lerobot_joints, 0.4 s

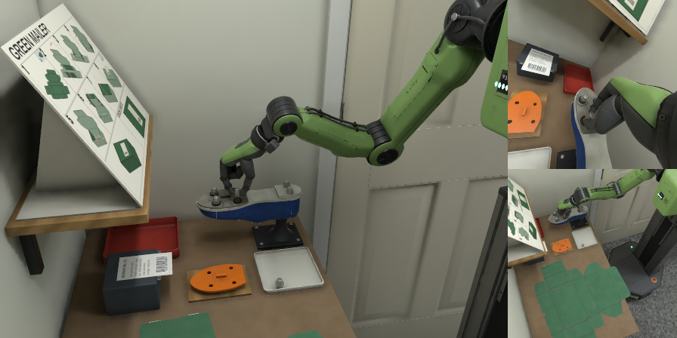R joints 13 22 106 -89 37, 527 -328 951, 1 0 -100, 81 -59 1, 4, tips 15 32 124, 16 60 125, 7 44 64, -10 42 57. Torso joints 794. Base. Camera 775 568 1494, -27 -84 -46, -95 31 0
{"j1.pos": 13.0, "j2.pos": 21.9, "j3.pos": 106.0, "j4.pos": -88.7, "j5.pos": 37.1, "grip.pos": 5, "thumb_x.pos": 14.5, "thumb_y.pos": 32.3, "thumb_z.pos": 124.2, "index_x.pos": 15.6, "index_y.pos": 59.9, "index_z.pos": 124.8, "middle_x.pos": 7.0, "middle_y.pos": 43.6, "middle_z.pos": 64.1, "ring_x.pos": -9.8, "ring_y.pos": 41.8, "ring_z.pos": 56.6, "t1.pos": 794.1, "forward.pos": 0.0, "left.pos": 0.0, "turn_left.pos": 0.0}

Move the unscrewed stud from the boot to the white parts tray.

{"j1.pos": 11.0, "j2.pos": 16.9, "j3.pos": 114.9, "j4.pos": -92.7, "j5.pos": 28.5, "grip.pos": 0, "thumb_x.pos": 16.6, "thumb_y.pos": 43.6, "thumb_z.pos": 120.6, "index_x.pos": 17.5, "index_y.pos": 50.9, "index_z.pos": 121.4, "middle_x.pos": 7.0, "middle_y.pos": 44.6, "middle_z.pos": 62.4, "ring_x.pos": -9.8, "ring_y.pos": 42.4, "ring_z.pos": 55.9, "t1.pos": 794.1, "forward.pos": 0.0, "left.pos": 0.0, "turn_left.pos": 0.0}
